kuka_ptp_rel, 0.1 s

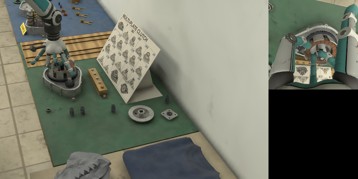R joints -38 34 107 0 39 -6, 468 323 918, 1 0 -100, 71 71 0, 28, tips 0 -22 133, 104 -34 136, 12 18 132, -12 18 132, -112 -36 129. Torso joints 724. Base. Camera 200 -1163 1859, 34 74 -58, 92 -38 6

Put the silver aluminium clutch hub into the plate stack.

PTP_REL {A1 -0.06, A2 -0.63, A3 -0.10, A4 0.00, A5 0.74, A6 0.06}
GRIP(28.3)
